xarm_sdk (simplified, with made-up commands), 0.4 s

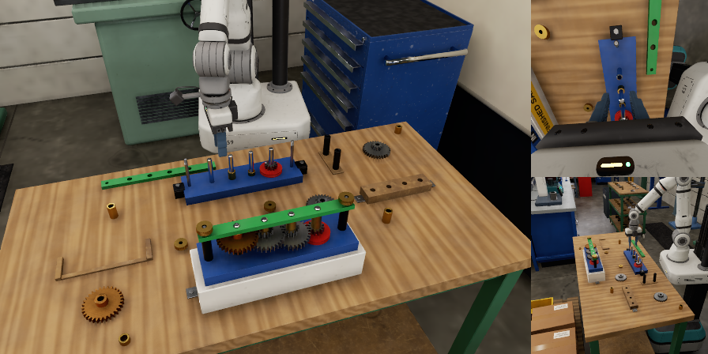R 388 -64 131, 0 0 -100, -99 -16 0, 36. Base. Camera 1248 -50 724, -77 9 -63, 12 99 -1
arm.set_servo_cartesian([388.5, -64.1, 130.9, -180.0, 0.1, -80.6])
arm.set_gripper_position(277)
base.move(0.0, 0.0, 0.0)

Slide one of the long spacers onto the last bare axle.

arm.set_servo_cartesian([414.1, -153.9, 137.1, -180.0, 0.1, -80.6])
base.move(0.1, 0.0, 0.0)
